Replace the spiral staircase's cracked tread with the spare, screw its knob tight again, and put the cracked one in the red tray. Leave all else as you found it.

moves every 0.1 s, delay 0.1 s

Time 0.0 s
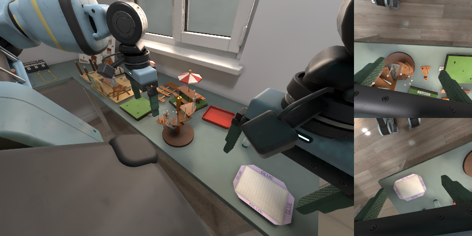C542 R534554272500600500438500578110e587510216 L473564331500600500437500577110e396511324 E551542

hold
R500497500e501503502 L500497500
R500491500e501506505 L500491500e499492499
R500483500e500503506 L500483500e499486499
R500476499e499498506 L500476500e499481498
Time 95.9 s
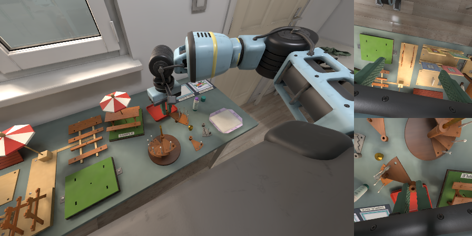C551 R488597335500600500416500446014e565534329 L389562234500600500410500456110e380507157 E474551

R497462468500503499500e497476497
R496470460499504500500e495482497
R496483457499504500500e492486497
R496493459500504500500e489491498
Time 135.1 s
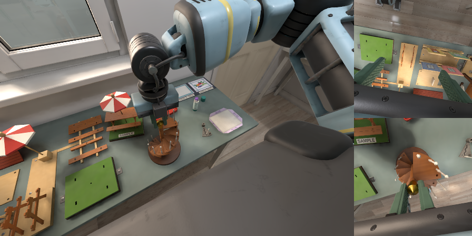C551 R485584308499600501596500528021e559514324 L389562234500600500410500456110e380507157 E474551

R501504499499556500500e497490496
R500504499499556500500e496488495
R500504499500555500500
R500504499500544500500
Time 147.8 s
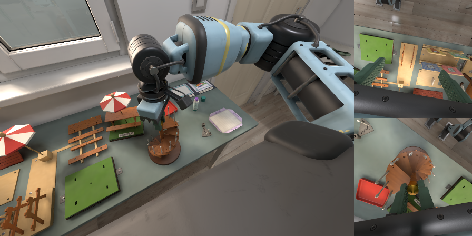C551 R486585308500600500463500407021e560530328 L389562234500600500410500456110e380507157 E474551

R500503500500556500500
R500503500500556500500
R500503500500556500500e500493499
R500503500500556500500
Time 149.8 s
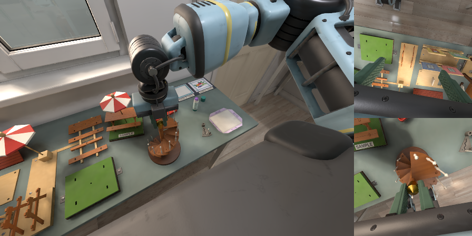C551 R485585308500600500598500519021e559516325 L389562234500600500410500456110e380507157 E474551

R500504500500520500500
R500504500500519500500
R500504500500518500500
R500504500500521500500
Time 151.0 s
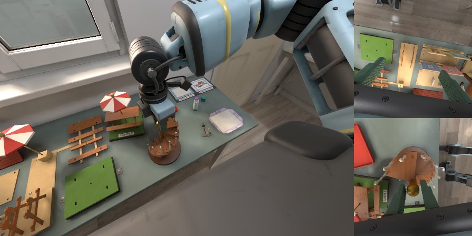C551 R486586308500600500558500419030e558510323 L389561233500600500410500456110e380507157 E474551

R500498500500492500500
R500497500500482500500
R500498500500467500500
R500500500500454500500
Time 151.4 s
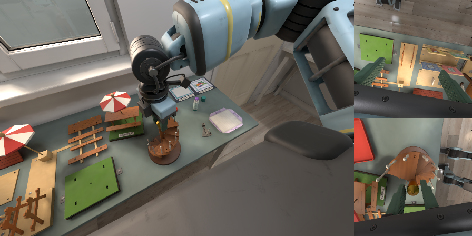C551 R486585308500600500569500427030e559511323 L389561234500600500410500456110e380507157 E474551

R500500500500448500500e501508503
R500500500500447500500
R500500500500447500500
R500501500500447499500e501508503
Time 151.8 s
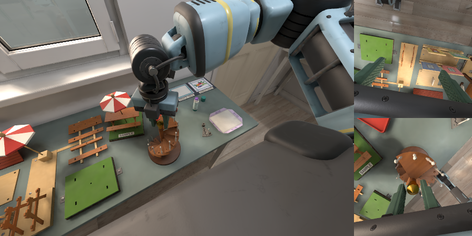C551 R486585308500600500600500492030e559515325 L389561234500600500410500456110e380507157 E474551

R500500500500447500500
R500500500500447500500
R500500500500447500500e500507502
R500500500500447500500
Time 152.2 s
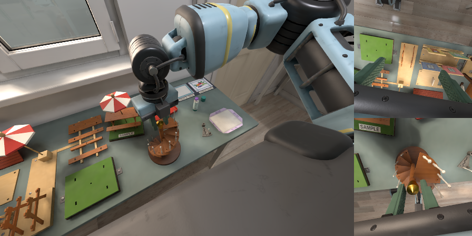C551 R486585308500600500576500565030e560519326 L389561234500600500410500456110e380507157 E474551

R500500500500447500500
R500501500500447500500e501507502
R500500500500447500500
R500500500500447500500
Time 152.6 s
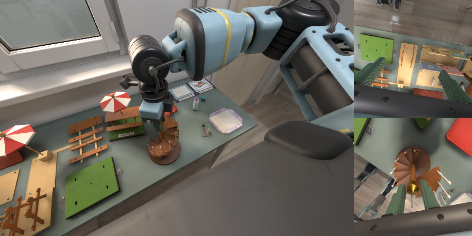C551 R486585308500600500507500600030e560522327 L389562234500600500410500456110e380507157 E474551

R500501500500447500500e500506501
R500500500500449500500
R500499500500458500500
R500499500500470500500
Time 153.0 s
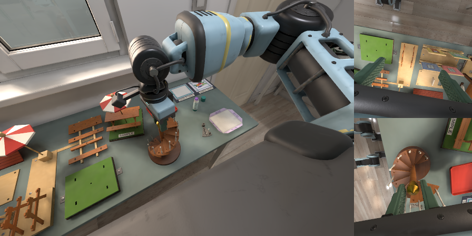C551 R486585308500600500434500576030e560525327 L389562234500600500410500456110e380507157 E474551

R500501500500484500500
hold
R500500500500499500500
R500500500500500500482
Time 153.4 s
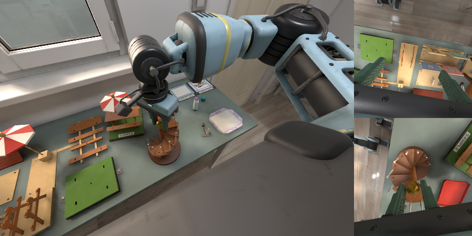C551 R486585308500600500416500554030e560526327 L389562234500600500410500456110e380507157 E474551

hold
hold
hold
hold
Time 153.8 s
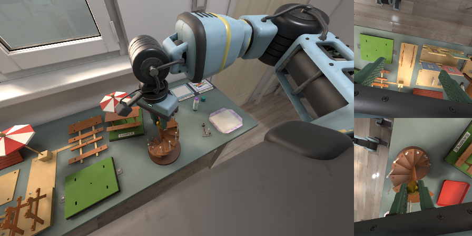C551 R486585308500600500416500554021e560526328 L389562234500600500410500456110e380507157 E474551

hold
R500503500500504500500
R500507500500512500500
R500510500500523500500
R500510500500532500500
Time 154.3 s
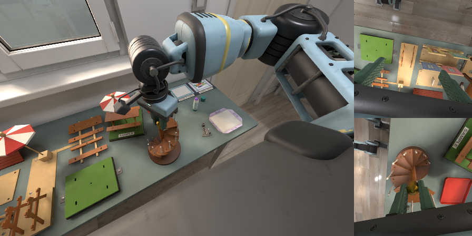C551 R485585308500600500423500564021e559526328 L389562234500600500410500456110e380507157 E474551

R500509500500538500500
R500508500499540500500
R500507500499540500500
R500507500499541500500
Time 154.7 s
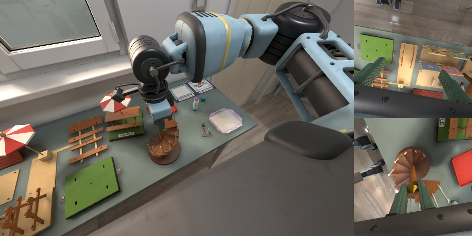C551 R485585308500600500468500595021e560525328 L389562234500600500410500456110e380507157 E474551

R500507500500541500500
R500507500500540500500
R500507500499540500500
R500507500499541500500
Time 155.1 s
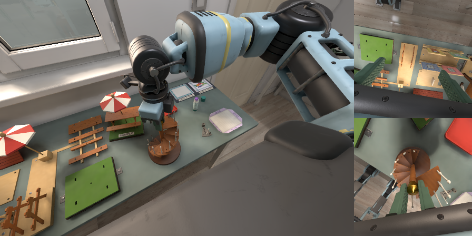C551 R485585308500600501527500596021e560525327 L389562234500600500410500456110e380507157 E474551

R500507500500541500500
R500506500500537500500
R500506500499534500500
R500507500499532500500
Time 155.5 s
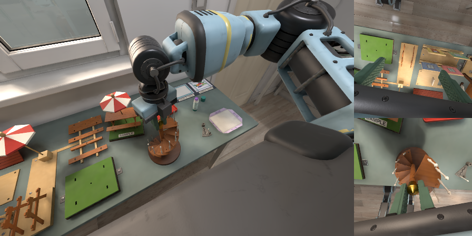C551 R485585308500600501575500566021e560524327 L389562234500600500410500456110e380507157 E474551

R500507500499530500500
R500507500499529500500
R500507500500530500500
R500507500500530500500
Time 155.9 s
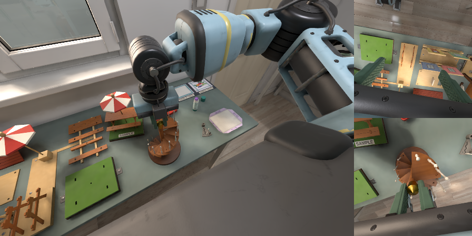C551 R485585308500600500596500528021e560523327 L389562234500600500410500456110e380507157 E474551

R500507500499530500500
R500507500499530500500
R500507500499530500500
R500507500500525500500
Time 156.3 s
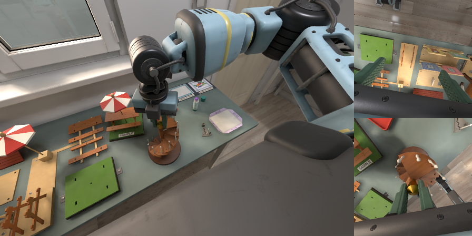C551 R485585308500600500599500484021e560522327 L389562234500600500410500456110e380507157 E474551

R500507500500517500500
R500507500499512500500
R500507500499511500500
R500506500499511500500
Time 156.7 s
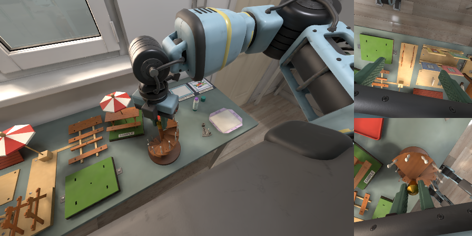C551 R485585308499600500592501462021e560521327 L389562234500600500410500456110e380507157 E474551

R500507500500511499500
R500507500500511499500
R500507500500511500500
R500507500499511500500
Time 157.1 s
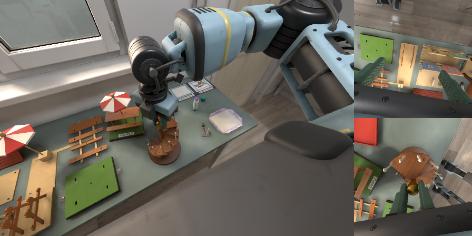C551 R485585308500600501586500449021e559521327 L389562234500600500410500456110e380507157 E474551

R500507500499511500500
R500506500499511500500
R500506500500511500500
R500506500500512500500
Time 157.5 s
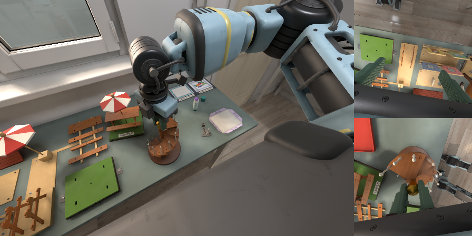C551 R485586308499600500577500436021e560521327 L389562234500600500410500456110e380507157 E474551

R500507500500514500500
R500507500499511499500
R500506500499505499500
hold
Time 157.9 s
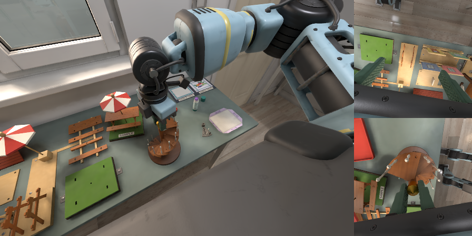C551 R485586308500600500567500426021e559521326 L389562234500600500410500456110e380507157 E474551

R500506500500501500500
hold
R500500501500500500517
hold
R499500500
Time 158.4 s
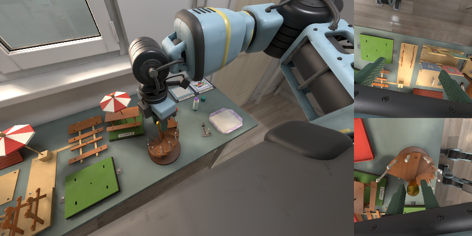C551 R486586308500600500567500425038e559520326 L389562234500600500410500456110e380507157 E474551

hold
R500500499500500500496
R501497500500501500500
R501493500
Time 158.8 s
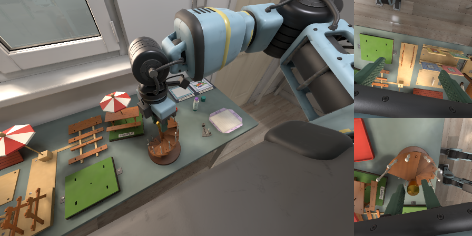C551 R485586308500600500566500425034e559520326 L389562234500600500410500456110e380507157 E474551

R500483500
R500471500
R501471500500498500500
R503479501500495500500
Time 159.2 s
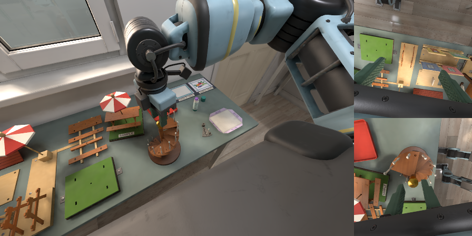C551 R486576308500600500566501425034e560517325 L389562234500600500410500456110e380507157 E474551

R507488505500485500500
R513493509500472500500
R517497511500464500500
R519498512500462499500e519507501
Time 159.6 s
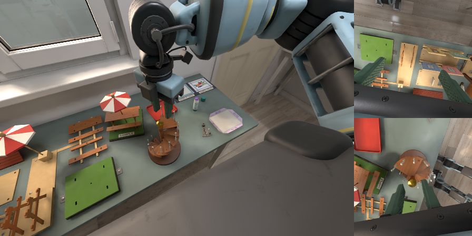C551 R490571311499600500585501448034e564516325 L389562234500600500410501456110e380507157 E474551

R518499512500461499500e518506500
R518500512500461500500e519509500
R518501511500461500500e518511500
R518500512500461500500e519509499
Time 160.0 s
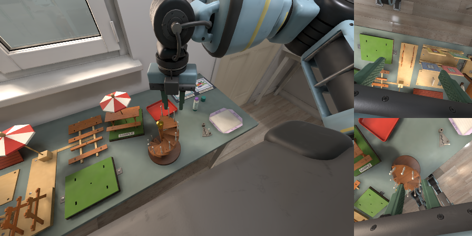C551 R498571316500600500600500503034e573520325 L389562234500600500410501456110e380507157 E474551

R518500512500461500500e519507498
R518500511500461500500e517508498
R518501511500461500500e518507497
R518502512500461500500
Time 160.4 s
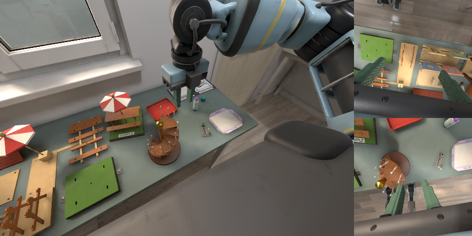C551 R505571321500600500581500558034e581524325 L389562234500600500410500456110e380508157 E474551

R519502512501461500500
R519503512501460500500
R518506512500461500500
R518507512500461499500
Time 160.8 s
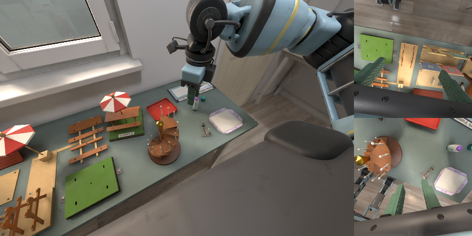C551 R514572326499600500535500594034e589527323 L389562234500600500410501456110e380507157 E474551

R518509512500461499500e516507495
R518511512500461500500e515507494
R518514512500460500500e518509493
R518517512500460500500
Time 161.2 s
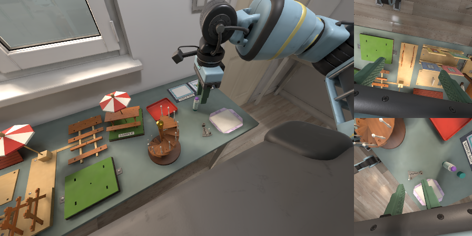C551 R522576331500600500478500598034e596531321 L389561233500600500410501456110e380507157 E474551

R518523512500461500500
R518531512500461500500
R516538511501465500500
R514545509501470500500
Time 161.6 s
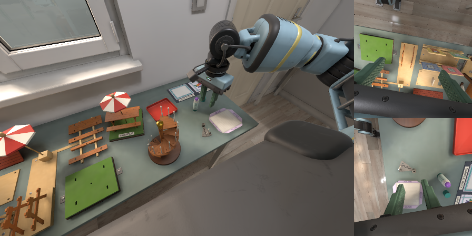C551 R529588337500600500428500569034e603537318 L389562234500600500410501456110e380508157 E474551

R510547506500478500500e507514496
R506545504500486500500e503512498
R502536502500493500500
R501524501
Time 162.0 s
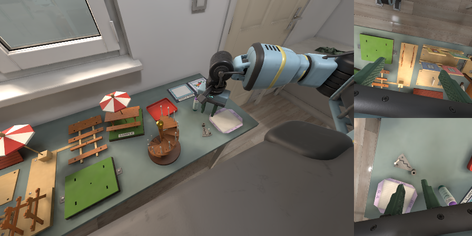C551 R533608339500600500411500546034e606543316 L389561234500600500410500456110e380507157 E474551

R500512500
hold
hold
R500504500500499500500
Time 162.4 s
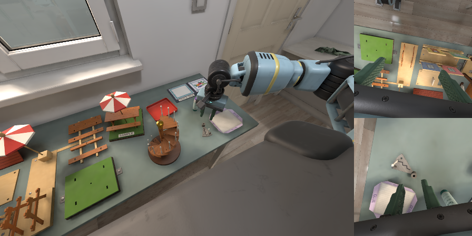C551 R533612339500600500411500545034e606546316 L389561234500600500410500456110e380507157 E474551

R499510501500499500493
R499520501
R499526501
R500528500
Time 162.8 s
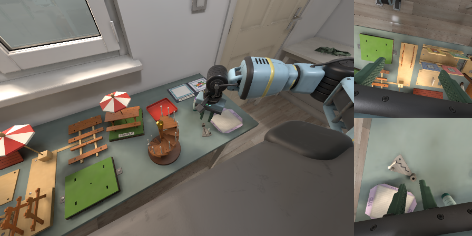C551 R533618339500600500410500544027e605548317 L389561234500600500410500456110e380507157 E474551

R500525500
R500519500
R500512500
R500505501
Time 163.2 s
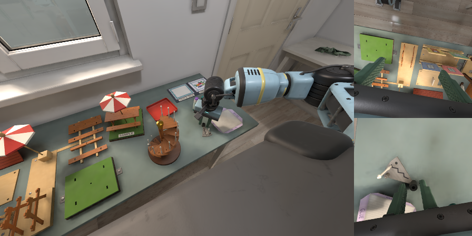C551 R533628339500600500410500544027e603552317 L389561234500600500410500456110e380507157 E474551

R500502500
hold
R500500500500500500482
hold
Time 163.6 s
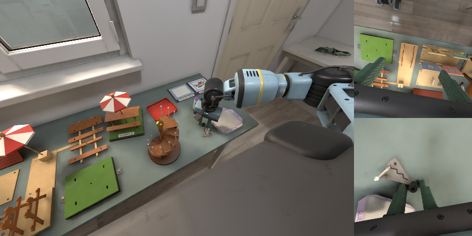C551 R533629339500600500410500544027e603553317 L389561234500600500410500456110e380507157 E474551

hold
hold
hold
R500500500500500500494
hold
R500500500500500500504
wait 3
R500494500
R500487500
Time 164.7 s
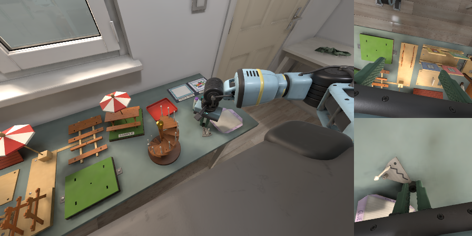C551 R533629339500600500410500544014e603553317 L389561234500600500410500456110e380507157 E474551

R498479501500501500500e500490501
R494475504500502500500e497488503
R482477511500506500500
R470482518500510500500
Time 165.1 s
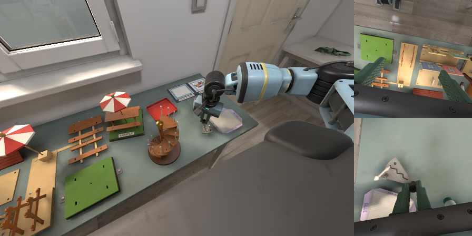C551 R532621340500600500411500546014e603549318 L389562234500600500410500456110e380507157 E474551

R461487524500514500500
R456491528500516500500
R453494529500516500500
R453496529501516500500
